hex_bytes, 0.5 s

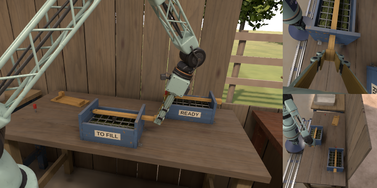R 108 453 839, -34 94 6, 18 1 98, 35. Base. Camera 580, 2 37 93, 100 -4 0

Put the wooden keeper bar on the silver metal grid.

84C7FC819800800800DD4800800800
